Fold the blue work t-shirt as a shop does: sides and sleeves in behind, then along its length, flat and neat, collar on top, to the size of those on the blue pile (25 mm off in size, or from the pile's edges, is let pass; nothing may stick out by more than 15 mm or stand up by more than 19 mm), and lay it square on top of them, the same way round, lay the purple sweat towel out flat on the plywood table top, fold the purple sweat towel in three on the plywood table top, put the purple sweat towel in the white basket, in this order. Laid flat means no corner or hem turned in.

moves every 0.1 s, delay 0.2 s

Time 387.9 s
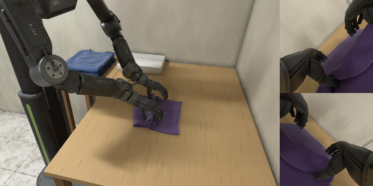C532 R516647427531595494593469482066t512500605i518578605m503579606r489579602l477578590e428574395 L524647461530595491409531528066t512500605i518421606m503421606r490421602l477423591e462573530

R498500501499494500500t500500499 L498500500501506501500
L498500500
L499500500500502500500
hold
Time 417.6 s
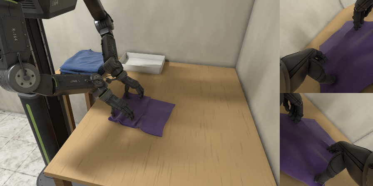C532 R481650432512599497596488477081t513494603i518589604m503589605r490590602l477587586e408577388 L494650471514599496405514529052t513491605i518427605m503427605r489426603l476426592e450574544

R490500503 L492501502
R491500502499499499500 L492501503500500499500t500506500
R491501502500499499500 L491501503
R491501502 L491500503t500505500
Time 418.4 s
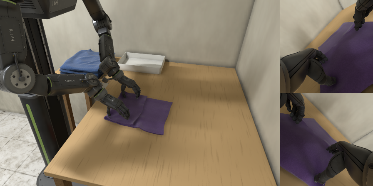C532 R476650434513599497597486478081t513494603i518589604m503589605r490590602l477587586e404577387 L489650472515599496406515529055t513494604i518427605m503427605r489426603l477426592e448574546

R492501502 L492501502
R491501503 L492501503
R492500503 L492501503
R491500503 L491501503t500503500
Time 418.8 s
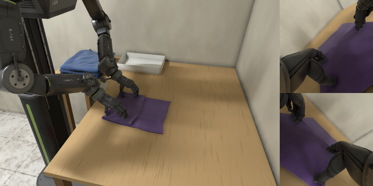C532 R474650434513599497597486478081t513494603i518589604m503589605r490590602l477587586e403576387 L487650472515599496406515529055t513495604i518427605m503427605r489426603l476426592e446574547

R491500503 L491501502
R492501502 L492501502
R494501502 L494501502t500503500
hold
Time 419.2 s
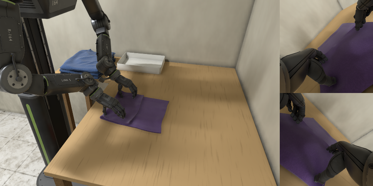C532 R471650435513599497597486478081t513494603i518589604m503589605r490590602l477587586e402577387 L485650473515599496405515529055t513495604i518427605m503427605r489426603l476426592e445574548

hold
Lt500503500
R499500500 L498501500
hold
Rt501499499
Lt500503500
hold
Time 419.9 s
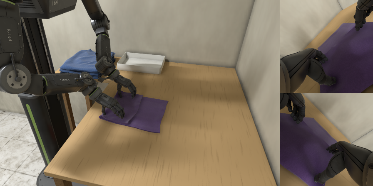C532 R470650435513599497597486478081t513494603i518589604m503589605r490590602l477587586e401577387 L484650473515599496405515529055t512494605i518427605m503427605r489426603l476426592e444574548

Rt501499500
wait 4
R499498500 L499499501
R499495500500500501500 L499496501500500500500
R500494500 L499495501500500501500
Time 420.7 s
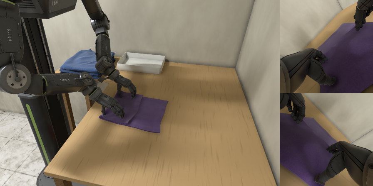C532 R470650435513599497597486478081t514494603i518589604m503589605r490590602l477587586e401577387 L484650473515599496405515529054t512494605i518427605m503427605r489426603l476426592e444574548

R501493500500500501500 L500494500
R501493500500500501500t499497501 L500494500500500502500
R501493500500500502500t499498501i500498500m500498500r500497500l500499500 L501494499t500499500
R502494500501500502500r500498500l499500500 L502495499500500502500t500498500
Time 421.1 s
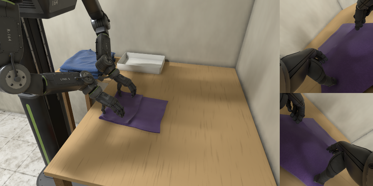C532 R470648435512599497597488478081t514494603i518589604m503589605r490590602l477587586e401576386 L484649474514599496405514529057t512497605i518427605m503427605r489426603l476426592e445574549

R503495499501500503500t499502501i500497501m500497500r500497500l500499501 L504496498501500503500
R506496499501499503500 L506496497501501503500t500498500
R509496499501499503500t499503501i500497501m500497500r500497500l500499500 L508496496501501504500e513497498
R512497498500498503500t500506501i500496501m500499500 L510496495501501504500
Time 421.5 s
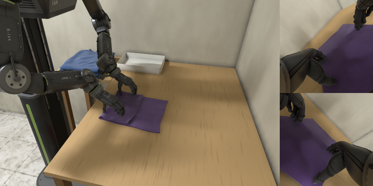C532 R471646435509600498597490478081t513492604i518587605m503587605r490587602l477585587e402576385 L485647473511599497405511529056t512495605i518427605m503427605r489426603l477426592e446573549

R515497498500499503500t500511502i500494501m500498501r500496500l500498501 L512497495501500504500
R516497497500499503500t500502500i500499500m500499500l500500501 L513497495501500504500
R515498497501499503500t500504500i500498500m500497500r500496500l500498501 L512498495501501504500
R514498497501498503500t500496499i500501499m500498500l500502499e515497496 L512498495501501503500
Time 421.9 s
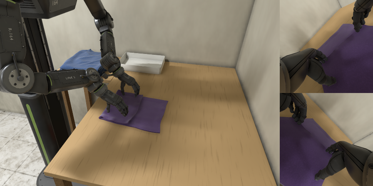C532 R476645435506600498598494480071t513500606i517581606m503585605r490584602l477584588e405576385 L489646472506600498405506530055t513494605i518427605m503427605r489426603l477426592e450573548

R512500497501498503500t500499500m500499500l500498501 L511500495501501503500
R512500497501499503500t500507500i500496500m500497500 L511500495501500503500
R512501497500499503500t500500499i500499500m500499500r500499500 L510501496501501503500
R512502497500499502500t500504500i500497500m500498500 L510501496501501503500
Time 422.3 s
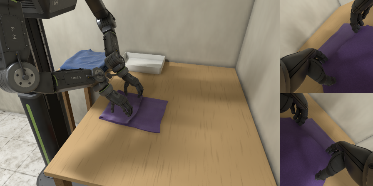C532 R480645433502600499598498481071t513498605i518581605m503583605r490581602l477582589e409575384 L493646470502600499405502531055t513494605i518427605m503427605r489426603l477426592e453572546

R512503497500499502500t500497499m500498500r500498500l500499501 L510502497
R512503497501499502500t500503500i500498500 L509503496501500503500
R511504497501499503500t500509500i500496500m500497500l500499501 L509503496
R509504498t500501500i500499500m500499500 L508503497501500503500
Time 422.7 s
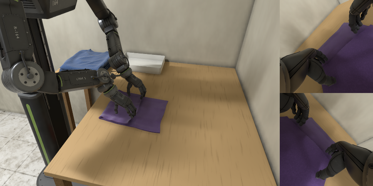C532 R485646432499600500598501482065t513502605i517578605m503580605r490580602l477580590e413575384 L496647469499600500405499532055t513494605i518427605m503427605r489426603l477426592e456572544

R507504498500499502500t500497500m500498500r500499500 L507503498501501503500
R505504499500499502500 L505503498
R502504499500499502500i500501500 L502503499500501502500
R501504500 L500504499
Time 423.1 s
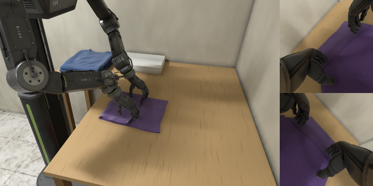C532 R488648432496600500599504483061t513503605i517576605m503578605r490579602l477578591e416574385 L499648467496600502405495532055t513494605i518427605m503427605r489426603l477426592e458572541

R500503500 L499504500
R500504500 L499504500
R499504500 L499504500
R499504500 L499504500
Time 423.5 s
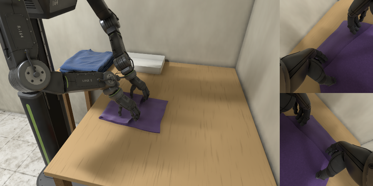C532 R488649431495600501599505484063t513501605i517577605m503578605r490578602l477578591e417574386 L500649467494600501406494533055t513494605i518427605m503427605r489426603l477426592e459572540

R499504500 L499504500
R499504500 L499504501
R499504500r499498500l499499500 L500504501
R499503500t500505500i500497500m500498500r499494500l500496501
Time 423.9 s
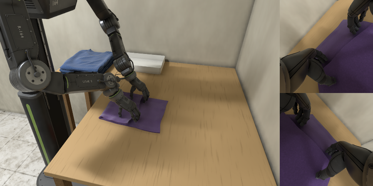C532 R488651431495600501599505484063t513501605i517577605m503578605r490578602l477578591e417575386 L499651467494600502406494533055t513494605i518427605m503427605r489426603l477426592e459572539

Rt500511500i500494500m500496500 L499502500
Rt500514500i500493500
Rt500510500m500495500r500497500l499499499
Rt500505500i500495500m500495500r500495500l499498499
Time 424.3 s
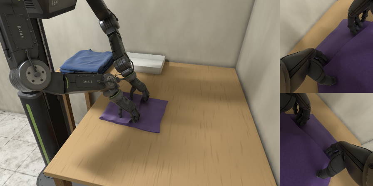C532 R488651431495600501599505484056t513506605i517574605m503576605r489573602l478572593e417575387 L500651467494600501406494533055t513494605i518427605m503427605r489426603l477426592e459573539

Ri500496500m500495500r500493500l499496499 Lm500499501
Rt500501499i500496500m500496500
Rm500497500r500495500l499497499 Lm501499501
hold
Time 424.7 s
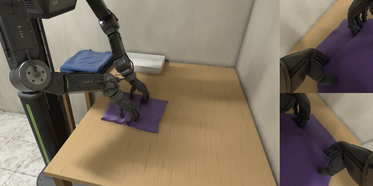C532 R488651431495600501599505484046t512511605i517570605m503571605r489567602l477567592e417575387 L500651467495600501406494533055t513494605i518427605m503427605r489426603l477426592e458573539

Rt500501500m500498500r500497500l500498500
R499500500i500498500m500498500
Rl500499500
Ri500498500l500499500
Ri500498500m500498500r500499500 Lm500498500
R499500500l500499500
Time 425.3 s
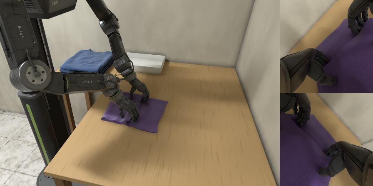C532 R488651432495600501599505484044t512511604i518568605m503567605r489562602l477564592e417575387 L500651467495600501406494532055t513494605i518427605m503427605r489426603l477426592e458573539

Ri500498500
Rt500502500l500499500 Li499500501
Ri500498500r500499500
Rm500499500l500499500 Lt500501500i499498501m500497501r500499500l500498499
Rt500498501i500502501m500502501r500503501l500503500 L499502501t500507500i500491500m500490501r500493500l500494498
R500502499t500488501i500512501m500512501r500513502l500512499 L497502501501500499500t500514499i500484498m501483500r500489500l500490496
R500502499500499500500t500480500i500519500m500521501r500523502l499522496 L496502502t500520496i500479495m501477498r500486500l500489495
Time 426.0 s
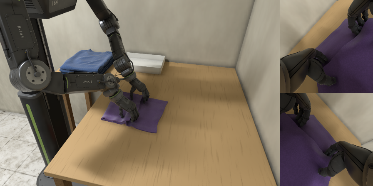C532 R488651432495600501599505484042t512512604i518566605m503566605r489561602l477563592e417575387 L499651467495600501406494533055t512495605i517427606m503427605r489426603l477425592e458573539

Rt501480498i500520498m500521500r501521500l500521494 L496503502500500499500t501518495i500482494m501478497r500490499l500492496
R499502500t501483497i500517496m500518499r501515498 L496502501t501513495m500483497
R498502500500500500500t501488497i500512496m500514498r500509498l500505497 L496502501500500499500t500503500i500501501
R496502500i500506498m500511498 L496501501t500496502i500505503m499497499
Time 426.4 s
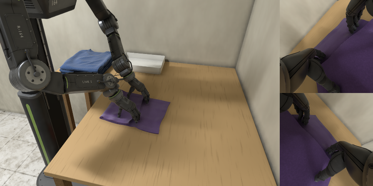C532 R488651431495600500599505485079t513493604i518585605m503584606r490583604l476585587e417575387 L498652468496600502406496533081t513514601i517406602m504404604r489411602l476413586e458573539

R495502500t500501500i500499500m500508498 L495500502t500494503i500506503m499502500
R495501501500500500500t499503501i500496501m500504499 L495500502t500495502i500505502m499504501
R495501501m500502500 L495500502t500495502m500507502
R495501501500500499500t500502501i500498501m500499501 L495500502499500499500t499496501i500503501m500507502
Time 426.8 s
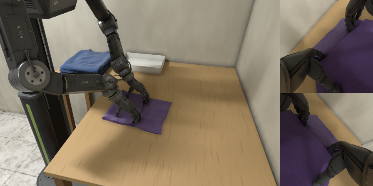C532 R487652431496600500599504485081t513486602i517592603m504595604r489590602l477585587e417575387 L497652468497600502406497533081t513513602i517408603m503400603r489410602l476412586e456573540

R495501501t500502501m500497501 L495501502i501503501m500508502
R495501501m500495501 Lm500507502
R495501501m500494501 L497501501m500507502
R496501500m500494501 Lt499500500
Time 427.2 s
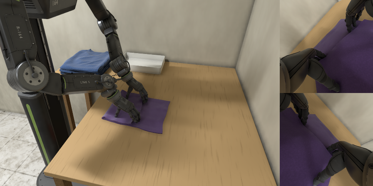C532 R486652432497600500599503485081t513489603i517590604m503596604r489590602l477585587e415575386 L496652468498600501405498533081t513509604i518412604m503406604r489410602l476412586e455573541

Ri501499500m500494501 Lt499501500m500506501
Rm500494502
Li500499500
Ri500499500m500495502
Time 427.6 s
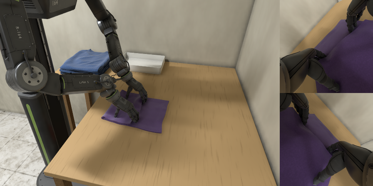C532 R485652432497600500599503485081t513490603i518589604m503592604r489590602l477586587e415575386 L496652468498600501405498533081t513509604i518412605m503410605r489410602l476412586e455573541

Rm500494501
Ri500501500m500494501 Lt499501499
Rt499499499m500494501 Li499499499
R498501501
hold
Rm500495501 Lt500499500
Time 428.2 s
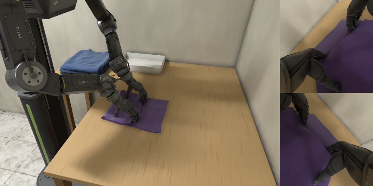C532 R485652432497600500599503485081t513490603i518589604m503590605r489590602l477586587e415575386 L496652468498600501405498533081t513510603i518412604m503411605r489410602l476412586e455573541

hold
Lt500498501i500496499
Rt500501500 Lt500497501
Rt500502500 Lt500496501
Rt500502501 Lt500496501
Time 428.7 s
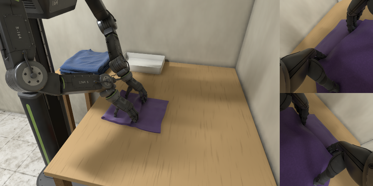C532 R485652432497600500599503485081t513489603i518590604m503590605r489590602l477587586e415575386 L496652468498600501405498533081t513510603i517413605m503411605r489410602l476412586e455573541

Rt500503501 Lt500496501i501500500m500503501
R499501500t500504501 Li500501500
Rt500504501
R499501500500500499500t500504501 L499501500500500500500t500498500
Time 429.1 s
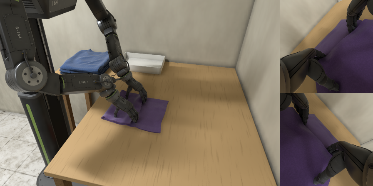C532 R485652432497600500599503485081t513492603i518590604m503590605r489590602l477587586e415575386 L496652468498600501405498533081t513508604i518410604m503411605r489410602l476412586e455573541

R498500500500500497500 L498501500499500498500
R498500500500500495500m500496501 L497500501499500496500t500499500m500502501
R497499501499500494500m500497501 L496499501498500494500
R497498501499500493500t500501500 L496498501498500493500
R497498501499500492500m500501500 L496498501498500493500
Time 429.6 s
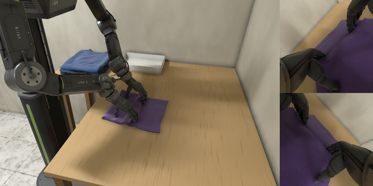C532 R485651432500600500599500485081t513493604i518590604m503587606r489590602l477587586e413575386 L495652468500600500405500533081t513507603i517411604m503411606r489410602l476412586e454574541

R497498500499500492500m500503499 L496499501498500493500m500498499
R497499500m500504499 L496499501498500495500
R497500500500501495500 L495500501498499496500
R497500501 L493500502499499497500t501501500
